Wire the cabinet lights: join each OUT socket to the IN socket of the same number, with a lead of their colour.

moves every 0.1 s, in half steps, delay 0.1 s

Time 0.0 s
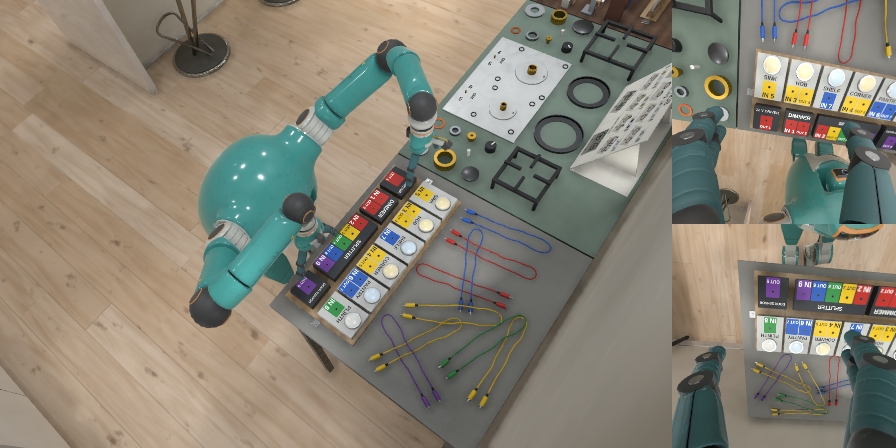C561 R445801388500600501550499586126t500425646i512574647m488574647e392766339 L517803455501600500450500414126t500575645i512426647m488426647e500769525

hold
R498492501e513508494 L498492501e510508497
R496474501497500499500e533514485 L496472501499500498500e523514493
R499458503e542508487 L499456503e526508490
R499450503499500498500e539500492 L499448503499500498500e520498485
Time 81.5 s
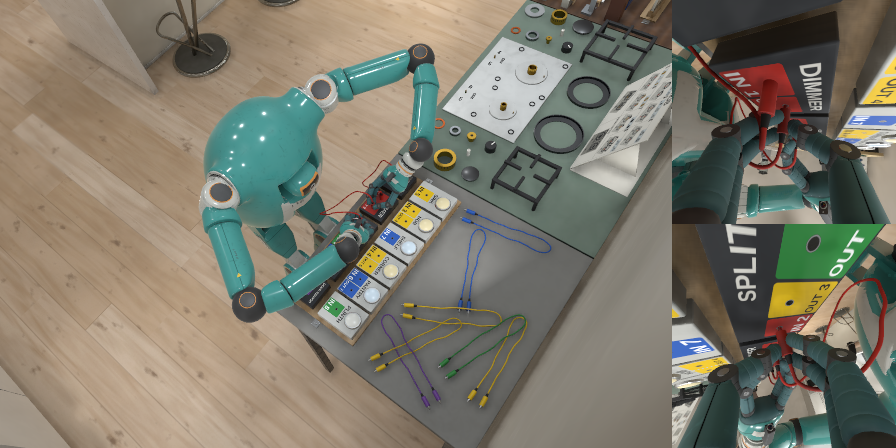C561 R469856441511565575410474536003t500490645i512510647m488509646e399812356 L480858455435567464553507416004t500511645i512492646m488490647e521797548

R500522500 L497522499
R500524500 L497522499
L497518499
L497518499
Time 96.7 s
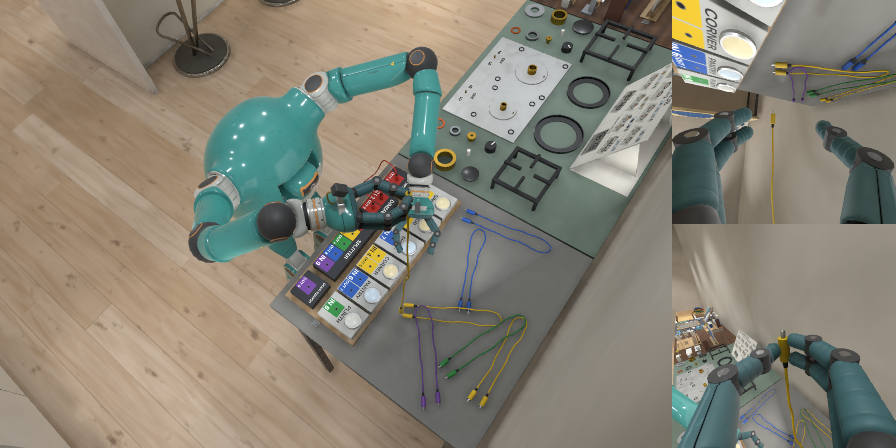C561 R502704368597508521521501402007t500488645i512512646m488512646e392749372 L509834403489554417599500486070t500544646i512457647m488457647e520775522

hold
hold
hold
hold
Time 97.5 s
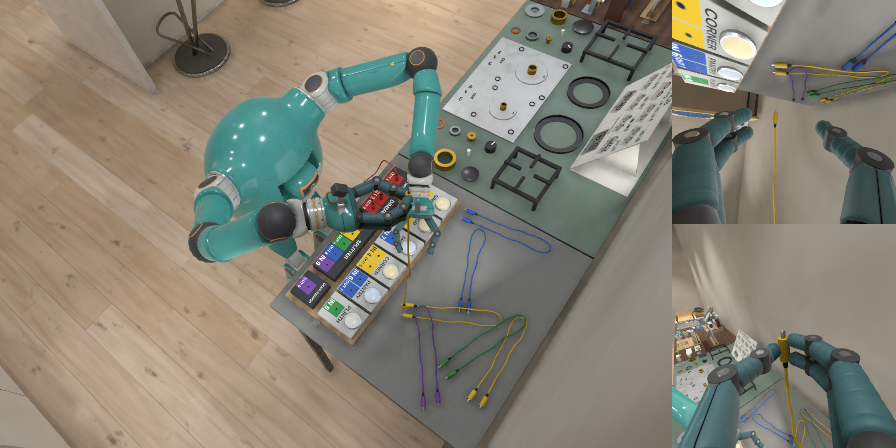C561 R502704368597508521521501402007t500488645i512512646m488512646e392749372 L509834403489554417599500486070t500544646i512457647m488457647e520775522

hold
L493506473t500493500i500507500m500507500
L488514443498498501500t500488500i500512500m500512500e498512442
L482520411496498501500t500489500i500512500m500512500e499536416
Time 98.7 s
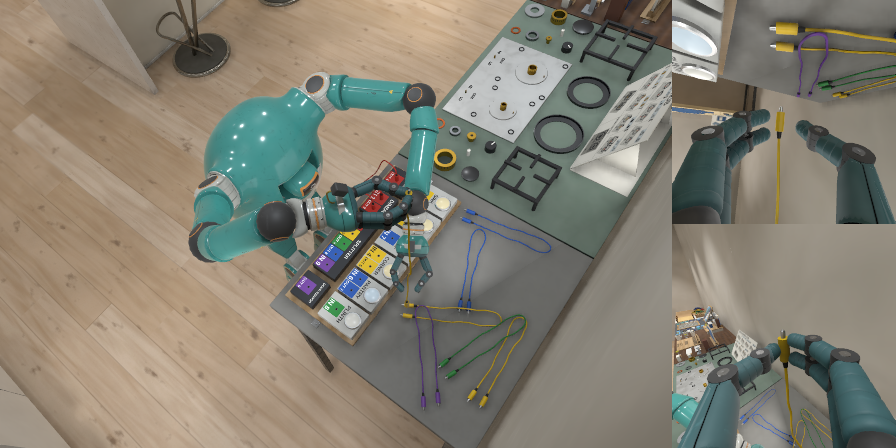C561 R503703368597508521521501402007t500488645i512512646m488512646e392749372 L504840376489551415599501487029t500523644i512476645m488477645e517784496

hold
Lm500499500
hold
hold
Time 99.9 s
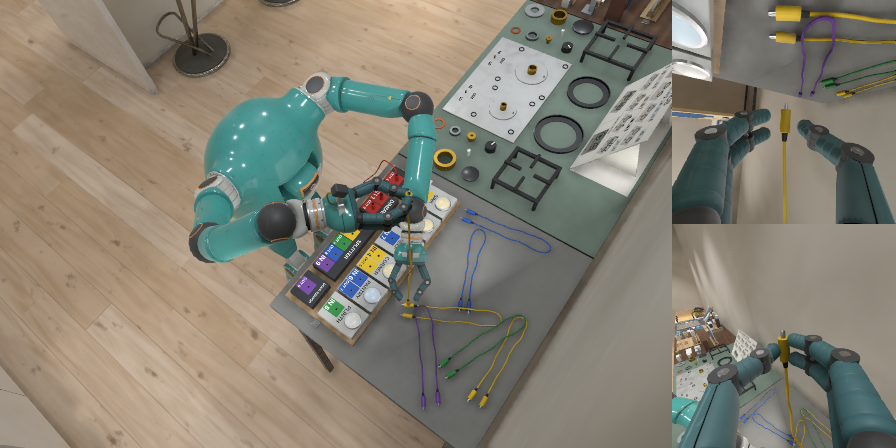C561 R502704368597508521521501402007t500488645i512512646m488512646e392750372 L502840369489553416599498486029t500523645i512477647m488477647e516787491

Lt500492497i500507498m500506498
Lt500502501i500500501m500500501
Lm500499501
hold
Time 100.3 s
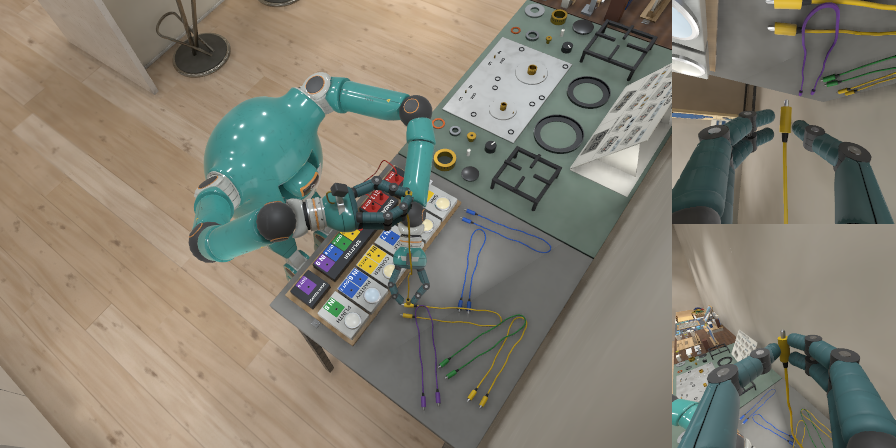C561 R502704368597508521521501402007t500488645i512512646m488512646e392750372 L502840367490553416599498487021t500519644i512481646m488481646e515788488

Li500499500
hold
hold
L503500503502500499500t500495500i500505500m500504500
L506498506504500499500
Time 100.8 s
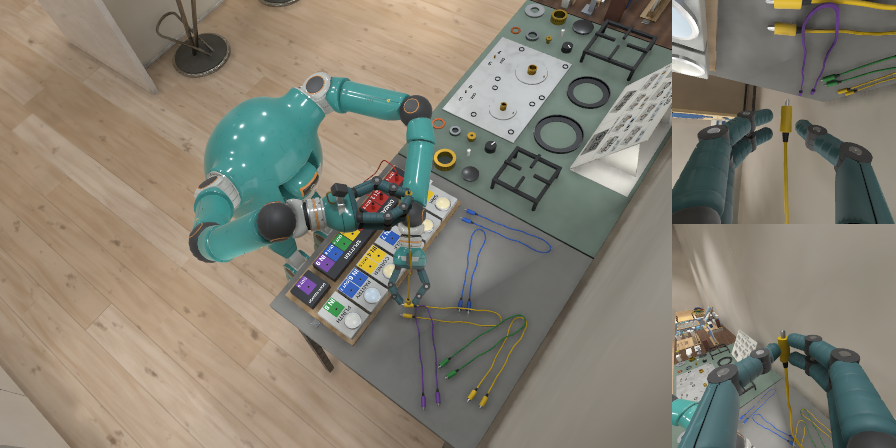C561 R502704368597508521521501402007t500488645i512512646m488512646e392750372 L502840367490553416599498487024t500521645i512480647m488480646e515788488

L504498505t500495500i500505500m500505500
Lt500495500i500505500m500505500
Lt500495500i500505500m500505500
Lt500495500i500505500m500505500
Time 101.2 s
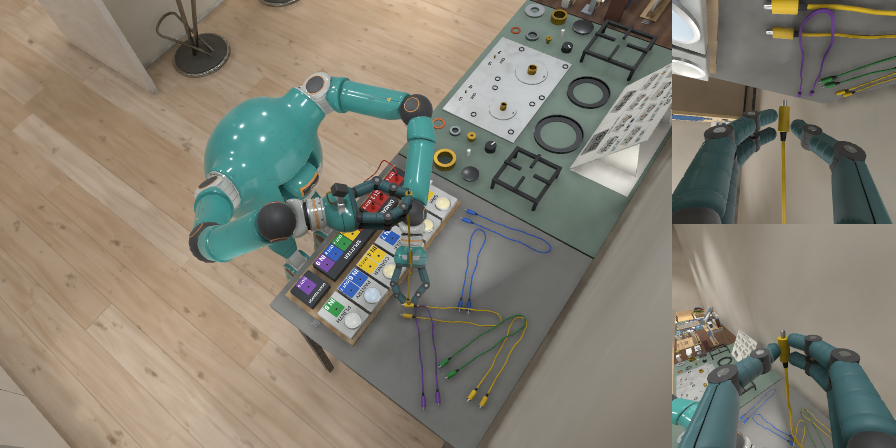C561 R502704368597508521521501402007t500488645i512512646m488512646e392750372 L502840368490555417599497486013t500515645i512486647m488485646e515787489

Lt500495500i500506500m500505500
Lt500499499i500502499m500501499
Lt500493497i500506497m500505498
Lt500486493i500510495m500509496
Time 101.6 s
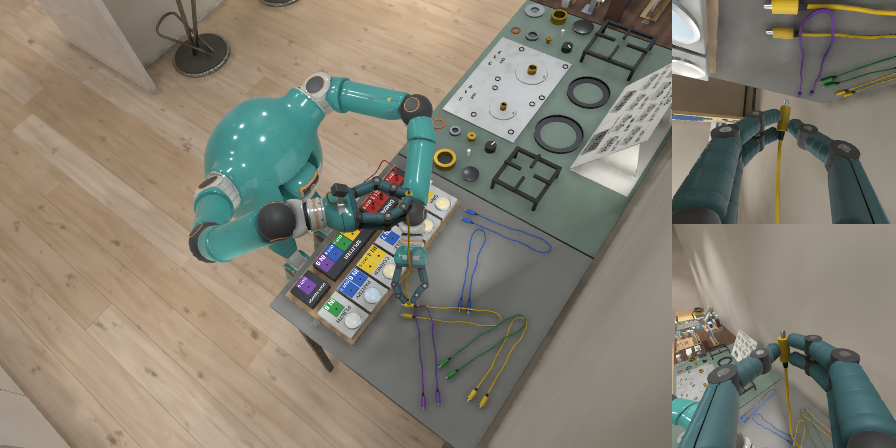C561 R502704368597508521521501402007t500488645i512512646m488512646e392750372 L502840368490555417599497487007t500513646i512489648m488488647e515787489

Lt500483492i500513494m500512495
Rt500516492i500487495m500488495
Li500513494m500512494
Lm500512495
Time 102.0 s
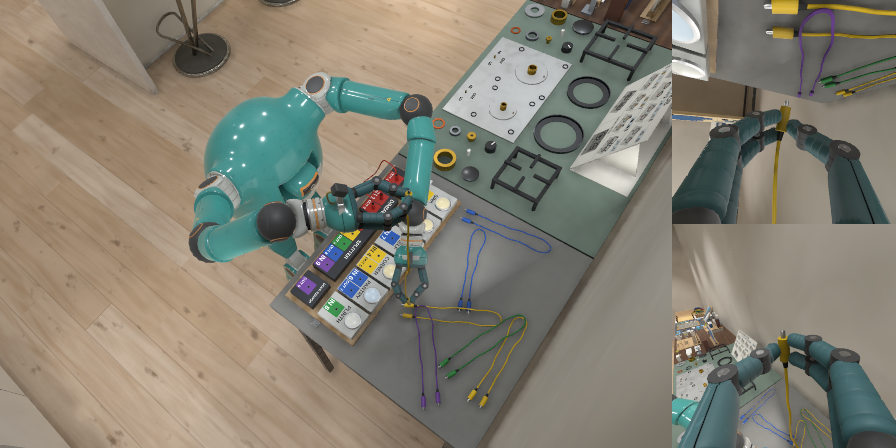C561 R502704368597508521521501402006t500488645i512512646m488512646e392750372 L502840368490555417599497487004t500510645i512489646m488489646e515787489

hold
R500504500497500499500 L501498502
R496522499485498499500 L507482508498502494500
R492546496468496500500 L513460515494506487500
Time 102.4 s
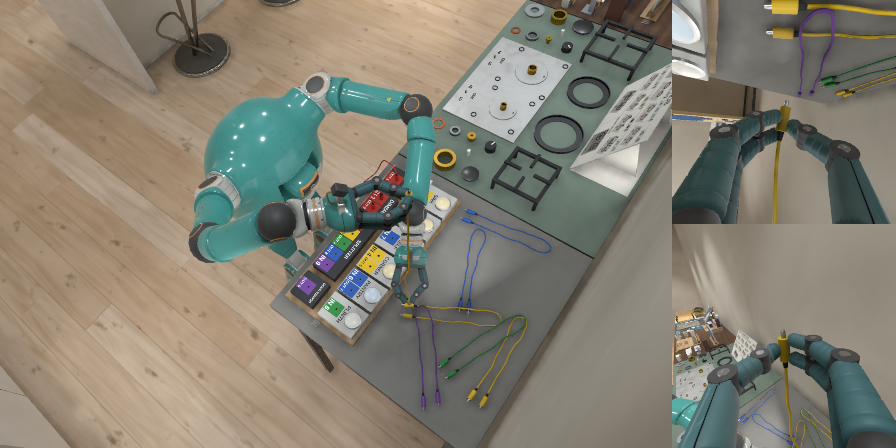C561 R503704368597508521521500402006t500488645i512512647m488512646e392750372 L502840368490555417599497487004t500510645i512490646m488490646e515787489

R486578494447492498500 L521432525491512480500
R482606495429486495500 L528408535489514472500
R482620495418482494500e449554459 L532394540487516466500
R483624499415480496500e452552467 L532390540487516464500
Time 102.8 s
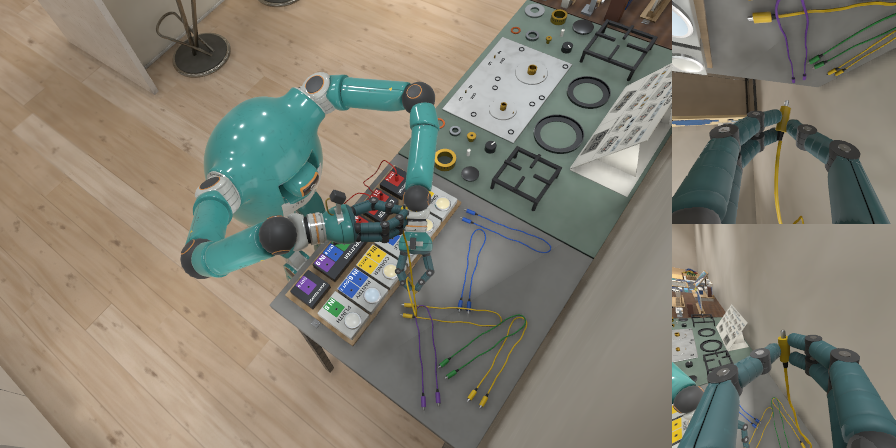C561 R500720367596514522526463411006t500488645i512512647m488512646e384758364 L507826373492551414596481480004t500510645i512490646m488490646e517782497

R487626504414478494500e459552471 L531388538487516464500
R490626509414476494500e467552475 L530384536487516464500
R495626512416472493500e475546481 L529386533486514462500
R499624517415470491500 L526382529486514462500
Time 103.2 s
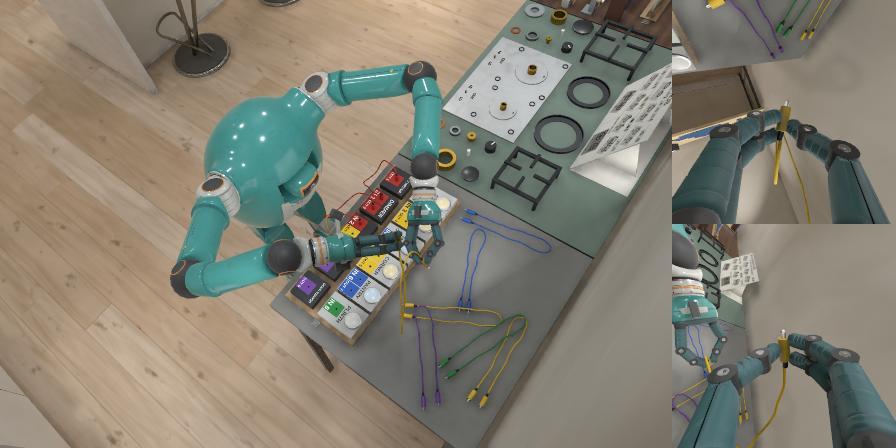C561 R497748368594524525533417456006t500488645i512512647m488512646e375770357 L514801382495544410585454473004t500510645i512490646m488490646e519775510

R503624522415468491500 L523384526488512462500
R504618526417466491500 L520380523488512462500
R510620530417464491500 L519380521488512462500
R515620535419462490500e514536491 L518380517487510460500
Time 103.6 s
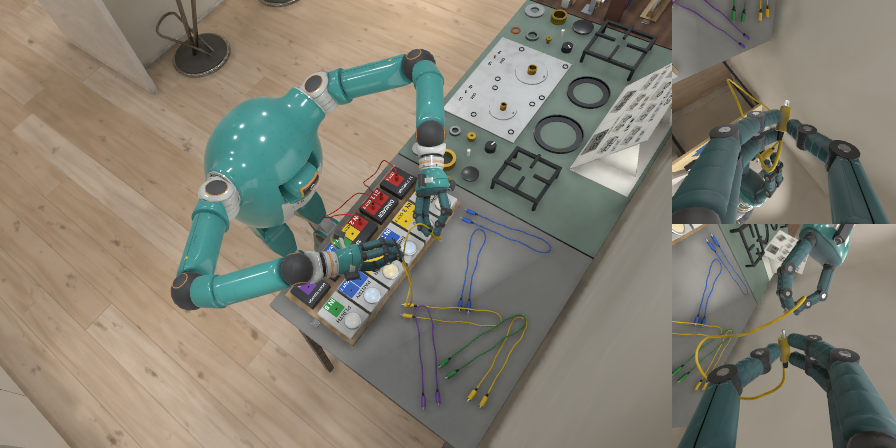C561 R497776372590533528528406522006t500488645i512512647m488512646e372780354 L519774388498536407565429471004t500510645i512490646m488489646e518771516

R519618540421460489500e521532493 L515380514487508460500
R521616546423458489500e530534495 L512378511487508460500
R524614549425458488500e539538496 L509378508489508459500
R526610550425456488500e544536499 L508376506489506459500
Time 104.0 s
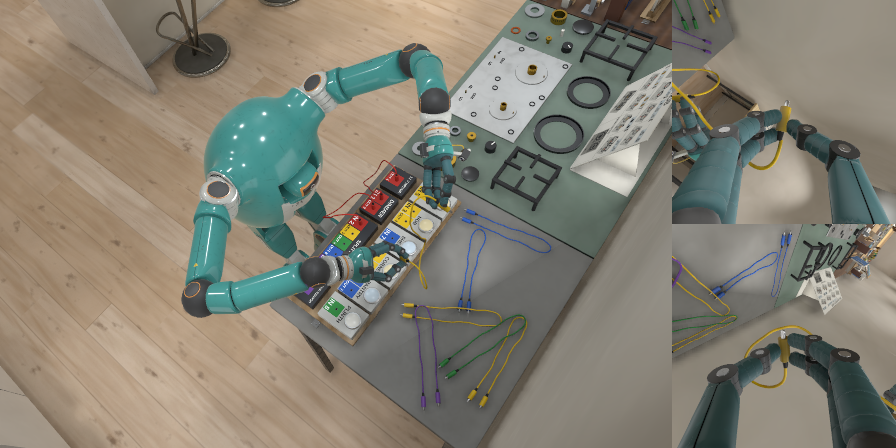C561 R501802381585543531505436577006t500488645i512512647m488512646e377788352 L523747391500528404538411475004t500510645i512490646m488489646e516765514

R526608550429456489500e549534501 L505382503490506461500
R526602548436458489500e550532505 L503386501488504464500
R520578538451466490500e542526506 L502412499492502473500
R514548525467476494500 L501440502494502481500
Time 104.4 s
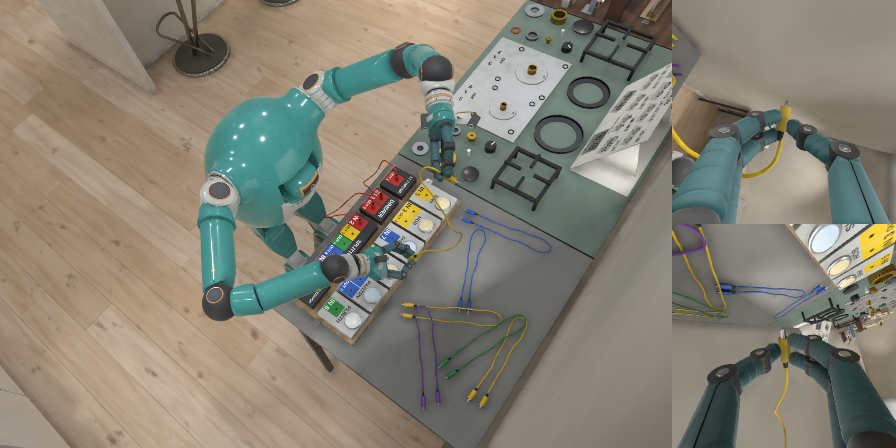C561 R506826393579552532472484595006t500488645i512512647m488512646e387796353 L524721392503520402510402480004t500510645i512490646m488489646e509756506

R506526511485488499500 L502474499
R503506501496498499500
hold
hold
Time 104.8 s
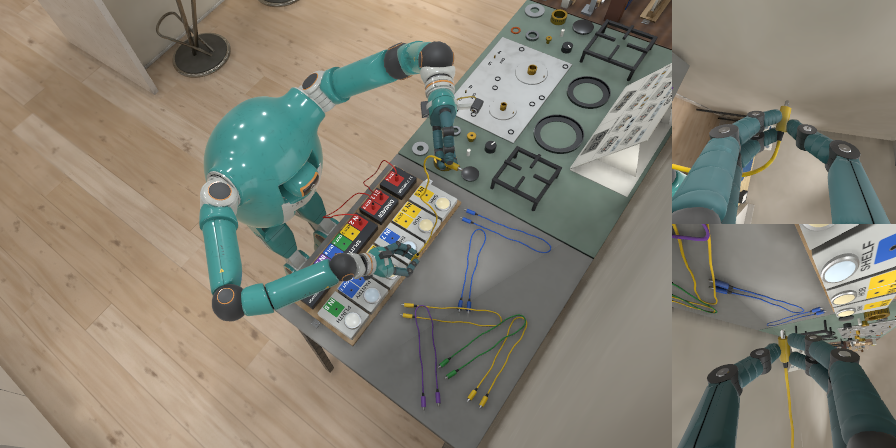C561 R508833396577554532461500592006t500488645i512512647m488512646e391798353 L524713392504517402501402483004t500510645i512490646m488489646e506753503

hold
hold
Rt500508497i500493498m500494498
R500498500t500499500i500499500m500499500
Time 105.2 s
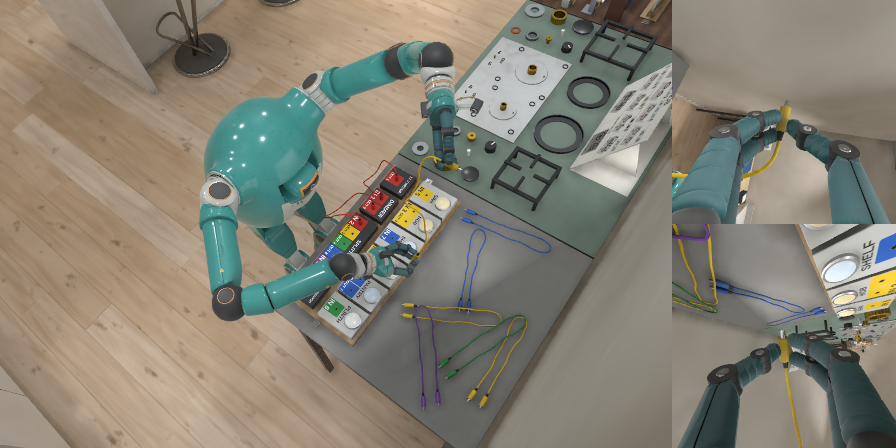C561 R508833396577554532462500592006t500488645i512512647m488512646e391798353 L524713392504517402501402483004t500510645i512490646m488489646e506753503

Rt500498500i500501500m500501500
Rt500498500i500503500m500503500
Rt500497500i500504500m500504500
Rt500492500i500508500m500508500
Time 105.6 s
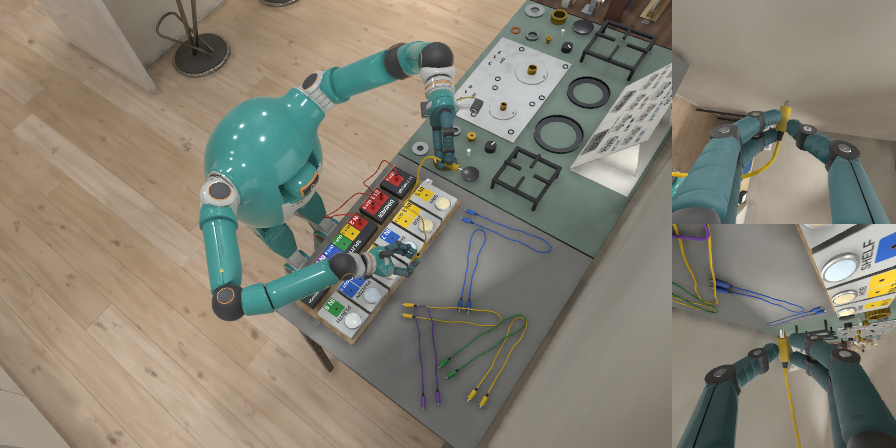C561 R508833396578554532462500592011t500486646i512513647m488514646e391798353 L524713392504517402501402483004t500510645i512490646m488489646e506753503

Rt500488500i500511500m500511500
hold
hold
hold
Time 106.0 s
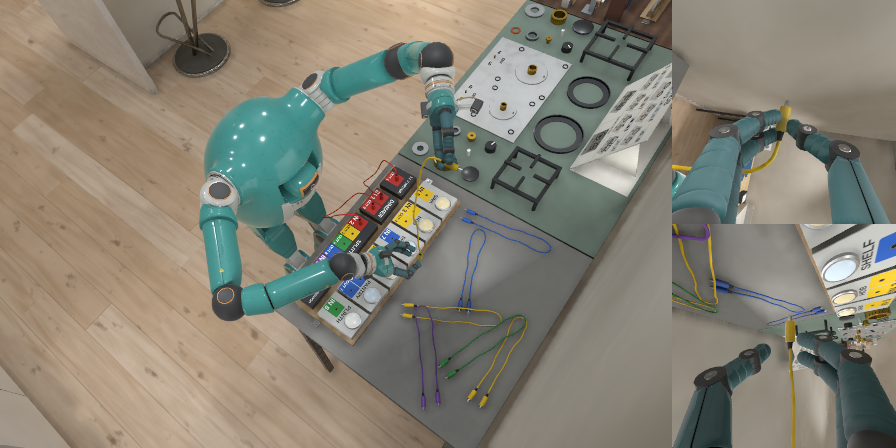C561 R508833396578554532462500592031t500475646i512523647m488524646e391798353 L524713392504517402501402483004t500510645i512490646m488489646e506753503

hold
hold
hold
hold
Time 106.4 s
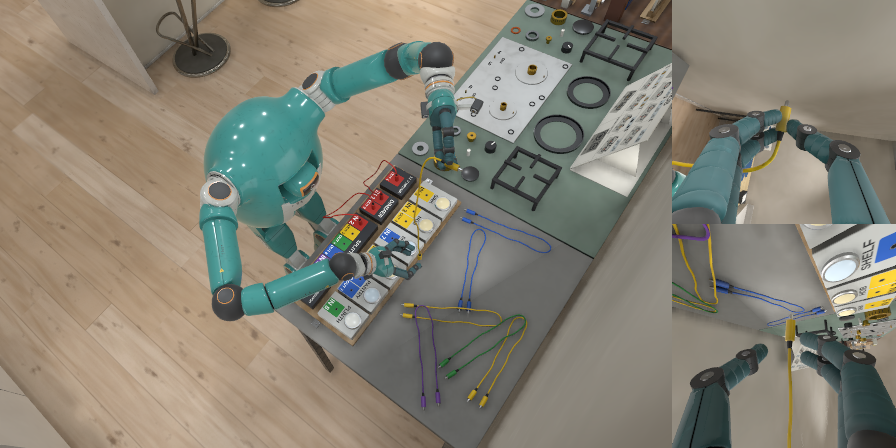C561 R508833396578554532462500592035t500473646i512525647m488526646e391798353 L524713392504517402501402483004t500510645i512490646m488489646e506753503

R495506497
R486520494
R479528492
R476528491 L500500500
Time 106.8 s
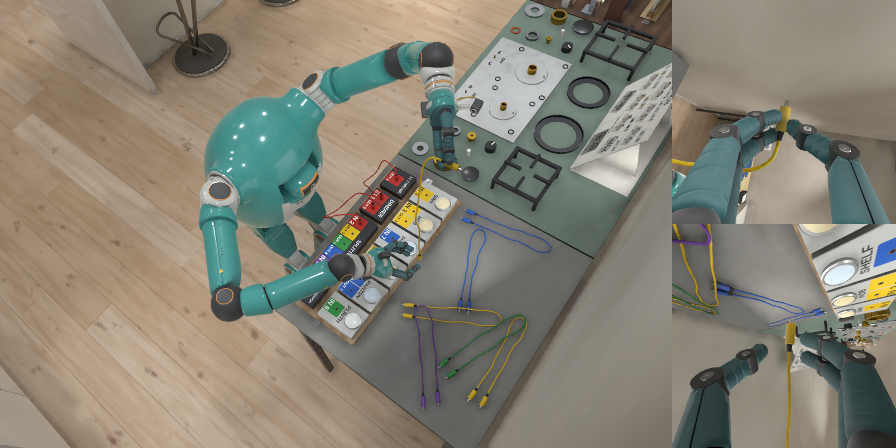C561 R507835395578554532462500592035t500473646i512525647m488526646e390799353 L524713392504517402501402483004t500510645i512490646m488489646e506753503

R481522493
hold
hold
R500500500
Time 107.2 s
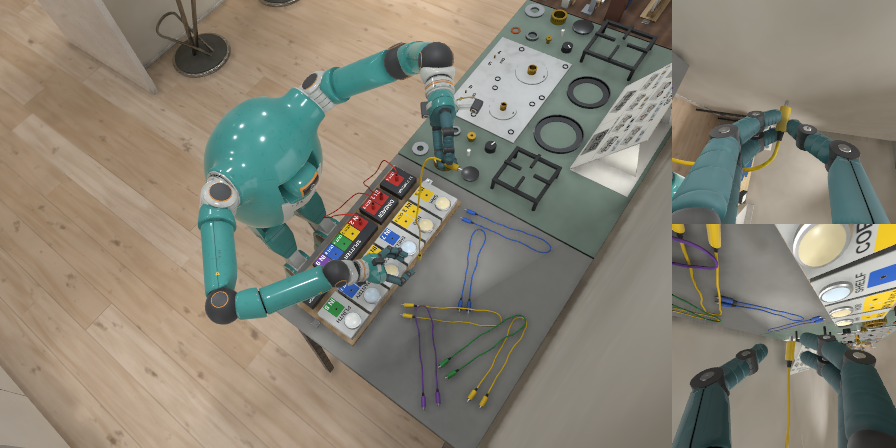C561 R503839394578554532462500592035t500473646i512525647m488526646e386800352 L524713392504517402501402483004t500510645i512490646m488489646e506753503

hold
hold
hold
hold
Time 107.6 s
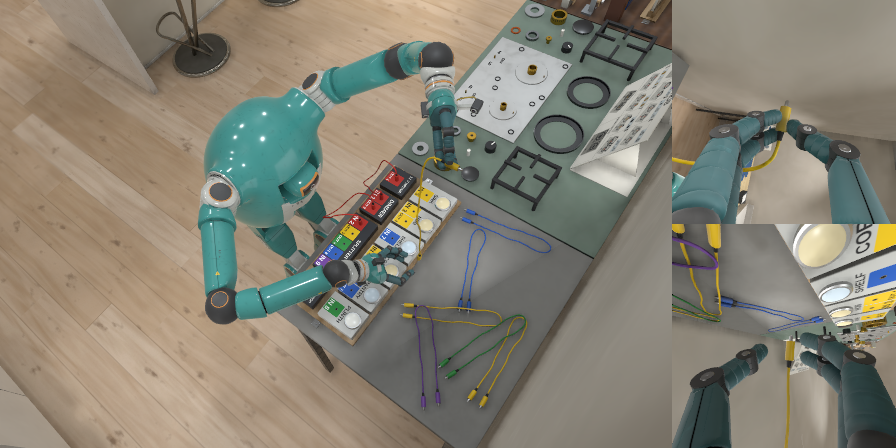C561 R503839394578554532462500592035t500473646i512525647m488526646e386800352 L524713392504517402501402483004t500510645i512490646m488489646e506753503

hold
R516496512513500502500t500505499i500495499m500496500
R534492521524500503500
R543494522520500502500t500504500i500496500m500496500
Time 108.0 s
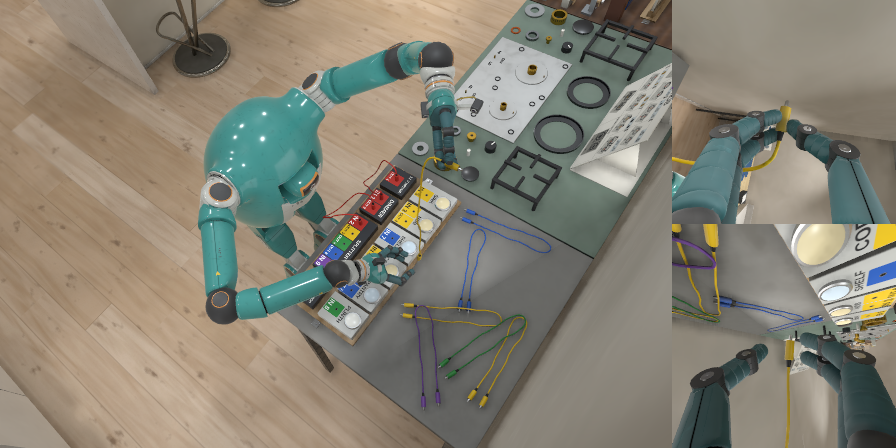C561 R504839395577554534462496592034t500474646i512525647m488525646e387801352 L524713392504517402501402483004t500510645i512490646m488489646e506753503

R541496518511500501500t500502500i500498500m500499500
R527496512t500508498i500494499m500495499
Rt500503499i500498499m500498499
Rt500499500i500501500m500499500
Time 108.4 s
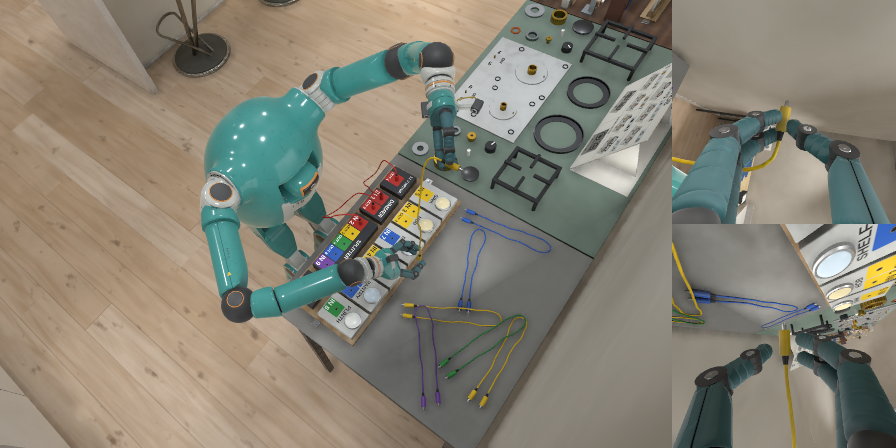C561 R512838399576551540462486591024t500480645i512520646m488521646e395804354 L525713392504517402501402483004t500510645i512490646m488489646e506753503

Rm500501501
Rt500497501
hold
hold
R501500497499500504500t500504500i500496500m500495500
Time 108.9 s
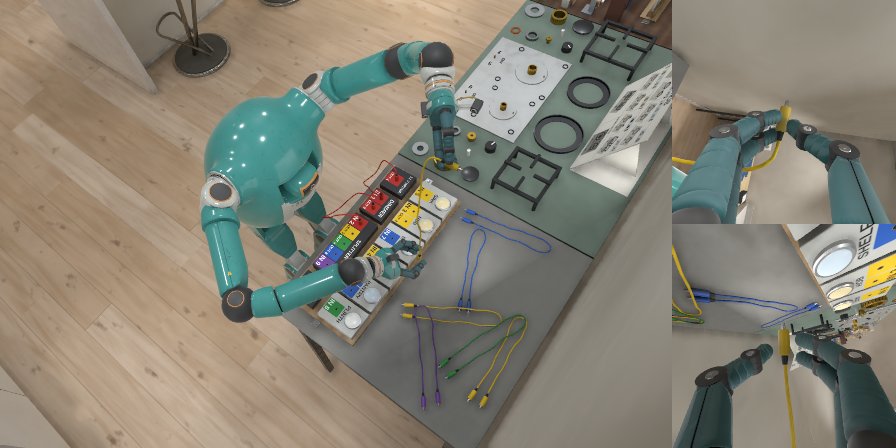C561 R512838399577551539462486591025t500479645i512520646m488521647e395804354 L525713392504517402501402483004t500510645i512490646m488489646e506753503

R501500497498502507500
Rt500504500i500496500m500495500
Rt500504500i500496500m500495500
Rt500504500i500496500m500495500
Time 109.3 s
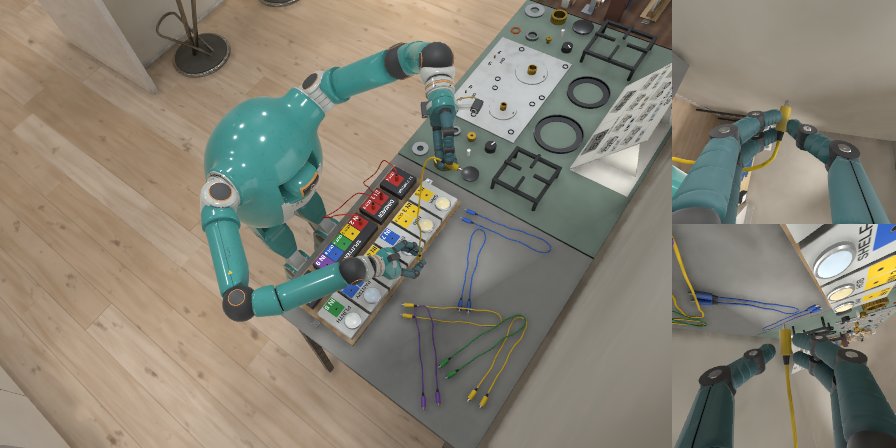C561 R512838399575553538463486592017t500482645i512517646m488516647e396803355 L525713392504517402501402483004t500510645i512490646m488489646e506753503

Rt500504500i500496500m500495500
Rt500504500i500496500m500495500
Rt500504500i500496500m500495500
Rt500499500i500499500m500499500
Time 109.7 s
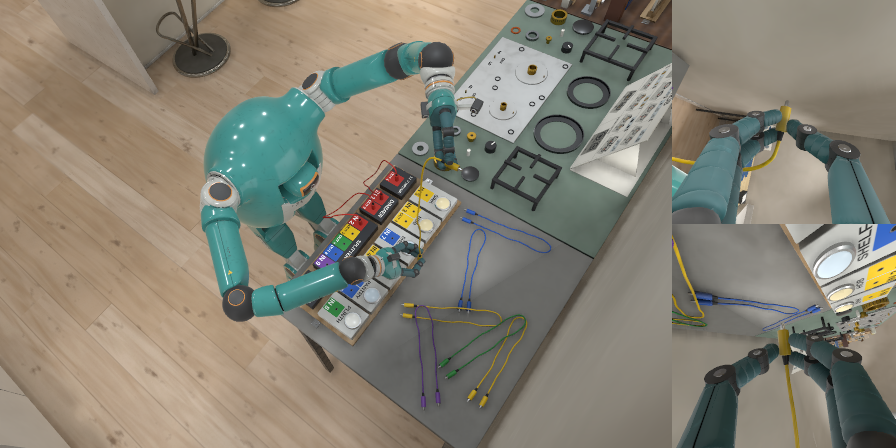C561 R512838399575553538463486592008t500487645i512513647m488511647e396803355 L525713392504517402501402483004t500510645i512490646m488489646e506753503

Rt500506497i500496498m500495497
Rt500512494i500491496m500490495
Rt500517492i500488495m500488494
hold
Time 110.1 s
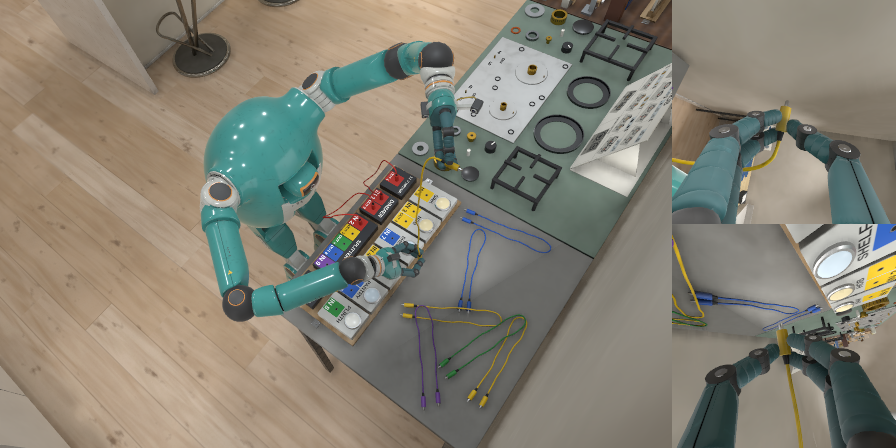C561 R512838399575553538463486592005t500488645i512511646m488509646e396803355 L524713392504517402501402483004t500510645i512490646m488489646e506753503

Ri500488495
Rm500488495
hold
L501502502
R495500504498498501500 L501514510504502505500
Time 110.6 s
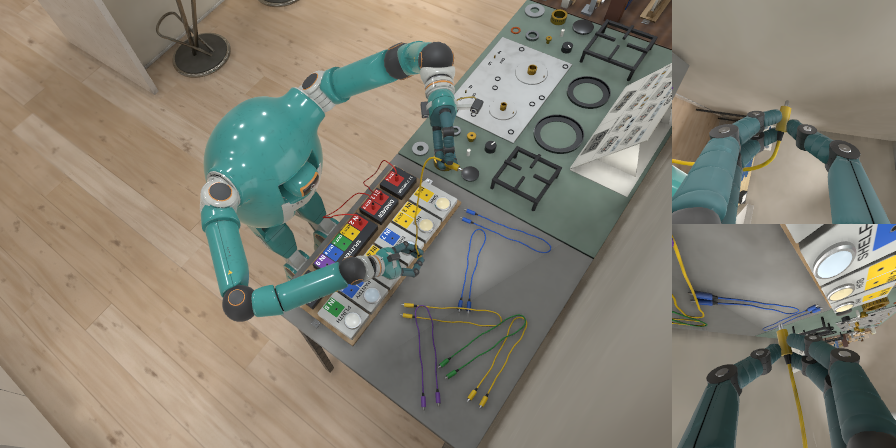C561 R512838399575553538463486592003t500490644i512511646m488508646e396803355 L524713392504517402501402483004t500510645i512490646m488489646e506753503

R490498507498494501500 L503534522506504511500
R485496511499492503500e493492498 L504558541509508522500
R478498515499490503500 L506580557514512531500
R469496520499486503500 L506592565515512535500
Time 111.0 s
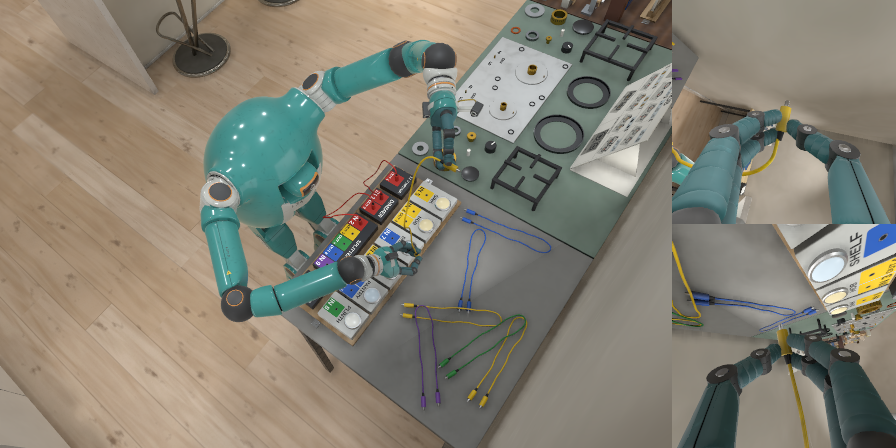C561 R510837400574554540460487591003t500490644i512511646m488508646e395802354 L525721397499522402510403478004t500510645i512490646m488489646e510757509

R461496523497484505500 L506598565518512536500
R458494526497482505500 L506598565520512536500e525546566
R455494529497480505500 L504600566522512535500e520540563
R453494530497480505500 L504602564524512534500
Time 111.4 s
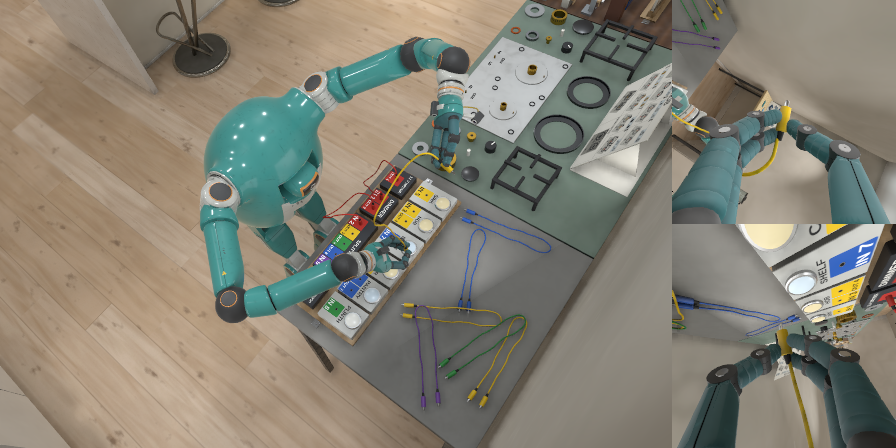C561 R502836405567557547450487586003t500490644i512511646m488508646e391802353 L526741411484531406532412465004t500510645i512490646m488489646e518768524

R453492530497480505500 L501600563526512536500
R454494527499480504500 L499606561528510535500
R456494527499480504500e484496497 L495610558530508535500
R457494528499480504500e487494498 L492610553531508532500
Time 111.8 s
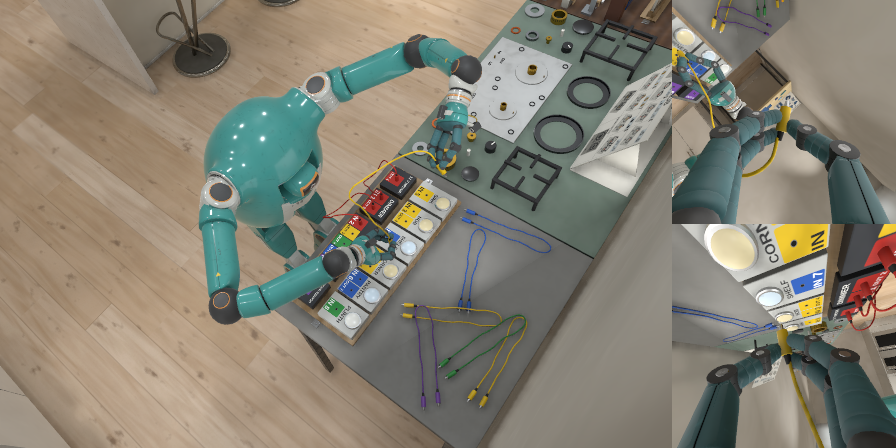C561 R490835412556560557437487577003t500490644i512511646m488508646e386801352 L525768427465542416552435445004t500510645i512490646m488490646e520779539

R455494529499478503500e487496498 L489608550531506530500
R453494530499478503500 L485608547531506530500
R455494529499480504500 L484608543532506530500
R453492530501478504500 L483608539534504527500
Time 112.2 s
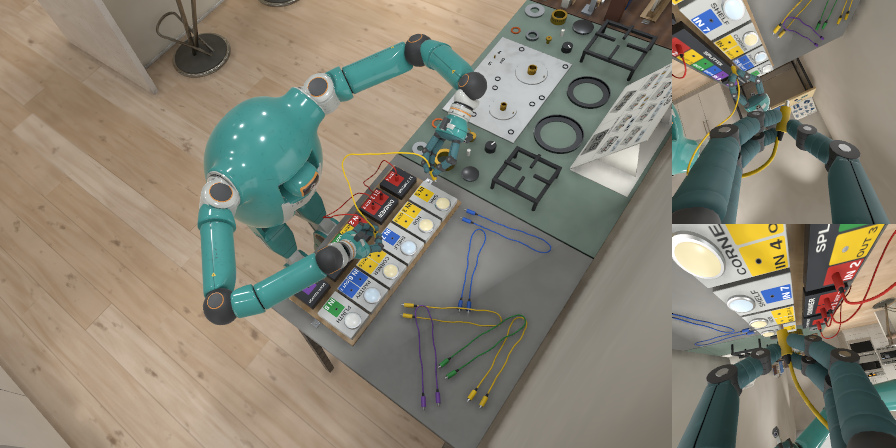C561 R481834418547562563427486567003t500490644i512511646m488508646e384801352 L523789437452549427561459432004t500510645i512490646m488490646e520784544

R453496530501478502500 L480610536535504525500
R455500529501478502500 L477610534535504525500
R458504528501476504500 L477610533534504523500e504522499
R466510524501478504500 L481606527536502520500
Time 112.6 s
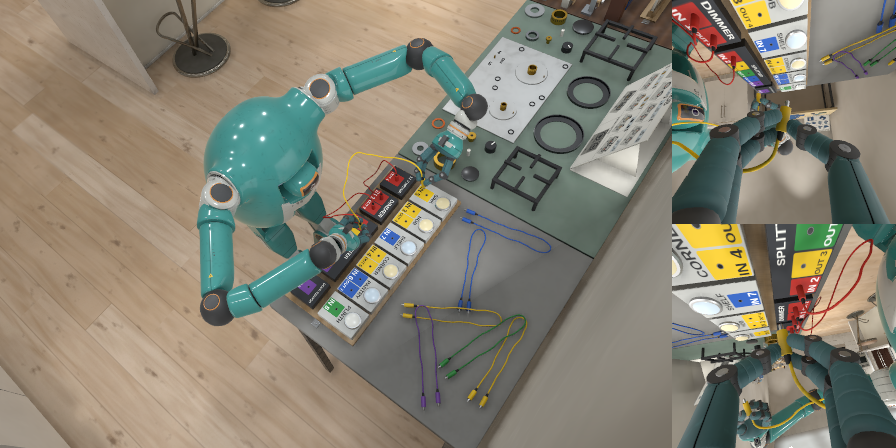C561 R470833425535563570418485555003t500490644i512511646m488508646e382802352 L518813446440555442564491424004t500510645i512490646m488490646e521791547

R473518521503480501500e504510501 L485596519531502518500
R477530520503488501500 L489582512519500508500
R481542519 L492568507507500502500
R488548514 L492560502
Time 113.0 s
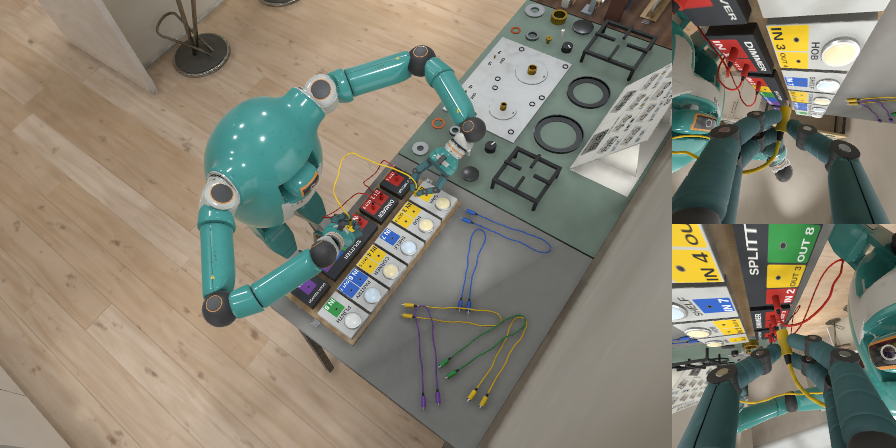C561 R463837429524562575411483543003t500490644i512511646m488508646e382804352 L514835451432558455563515424004t500510645i512490646m488490646e522796545

R495550510 L493562498
R502550506 L496558495
R504544505 L496550495
R503524503 L497530497
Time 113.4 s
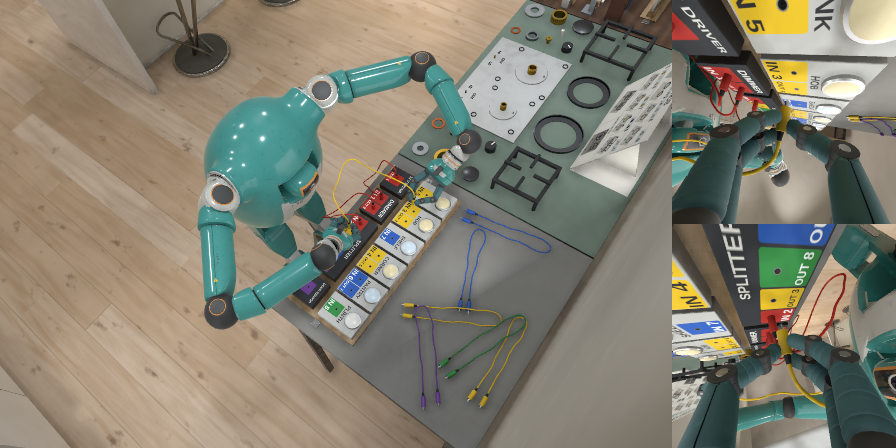C561 R462848432524562575411483543003t500490644i512511646m488508646e382810352 L513848451432558456563516424004t500510645i512490646m488490646e522802545

R500508500
hold
hold
hold
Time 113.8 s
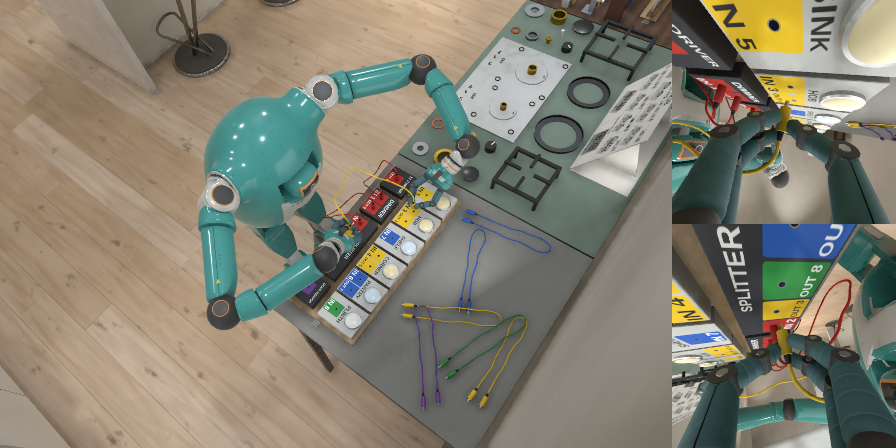C561 R462851432524562575411483543003t500490644i512511646m488508646e382812352 L512852450432558456563516424004t500510645i512490646m488490646e523804544

hold
hold
hold
hold
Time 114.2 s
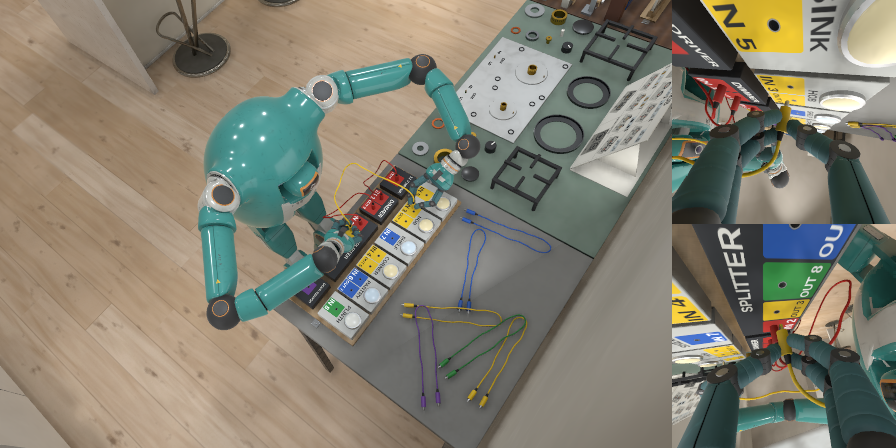C561 R462851432524562575411483543003t500490644i512511646m488508646e382812352 L512852450432558456563516424004t500510645i512490646m488490646e523804544

hold
hold
hold
hold
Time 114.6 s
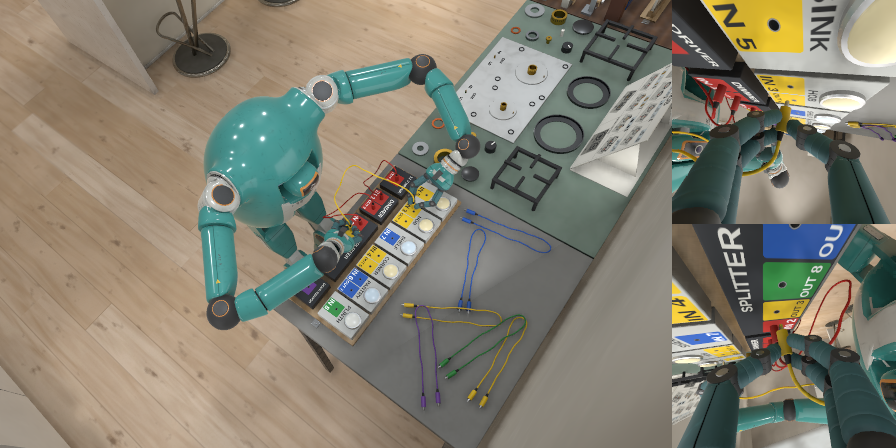C561 R462851432524562575411483543003t500490644i512511646m488508646e382812352 L512852450432558456563515424004t500510645i512490646m488490646e523804544

R500502500e502492499 L502502499
R499510496498500501500 L504512501502500499500
R500518494496500501500 L505522503
R501520497 L501522502
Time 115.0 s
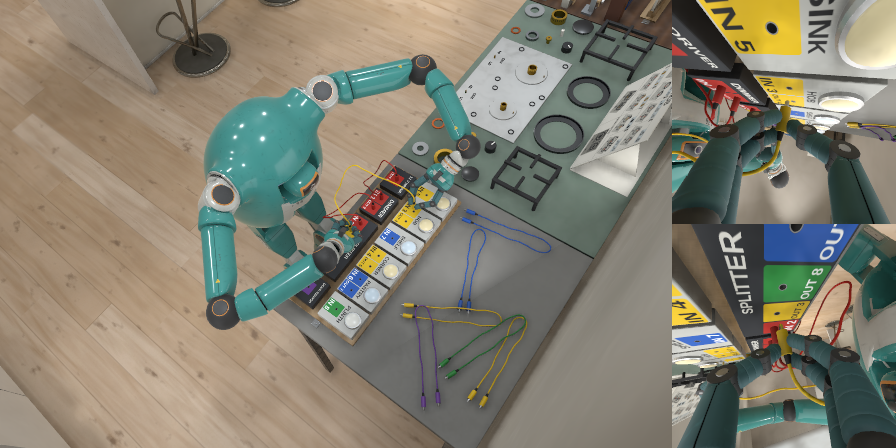C561 R462853432524563574411483543003t500490644i512511646m488508646e382812352 L513854450432559456563516424004t500510645i512490646m488490646e523805544

R501514504 L497514499
R501508504 L495510497
R501508502 L497508499
R500508500 L500508500
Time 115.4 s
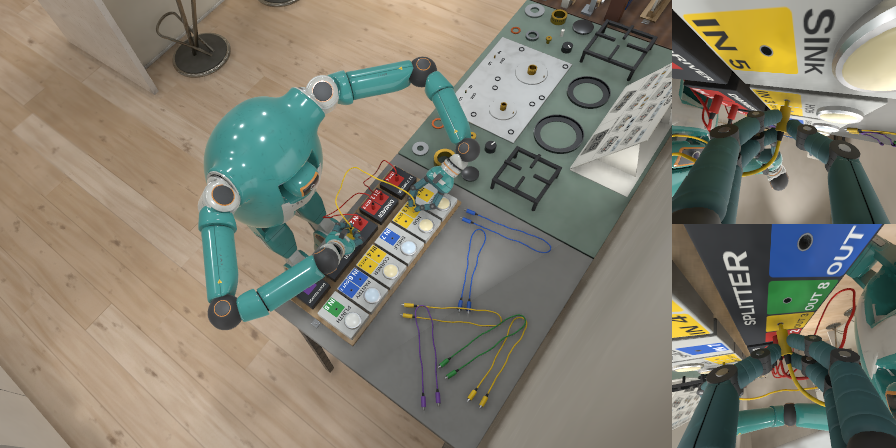C561 R462855432523564573411483543003t500490644i512511646m488508646e383813352 L513857450432559456563516424004t500510645i512490646m488489646e523806543

R500508500 L500510500
R500508500
L499506498
hold
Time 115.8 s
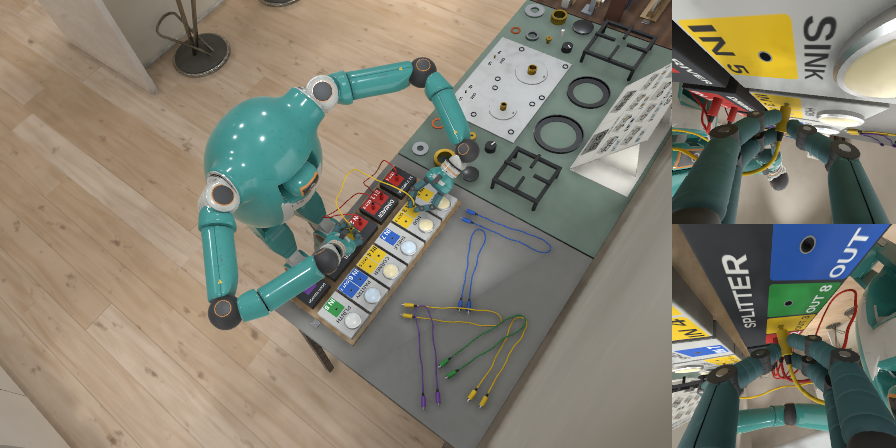C561 R462856432524563574411483543003t500490644i512511646m488508646e383814352 L512858450432559456563516424004t500510645i512490646m488489646e523806543

hold
hold
hold
R500512500 L500510500
